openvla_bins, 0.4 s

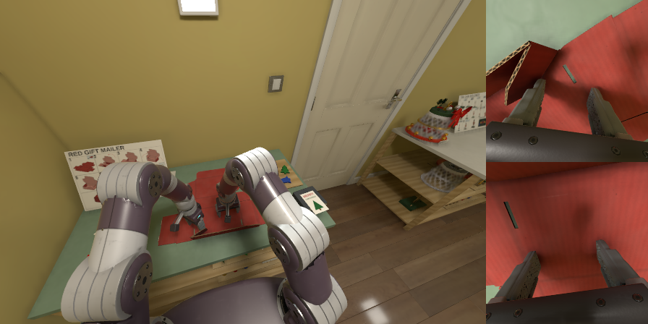R -72 243 792, -4 65 76, -96 18 -20, 79. L -210 284 730, 6 76 64, -86 -29 42, 60. Base. Camera 721, 0 -75 -66

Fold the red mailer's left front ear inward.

128 128 128 128 128 128 217 123 127 127 128 120 121 163 128 128 128
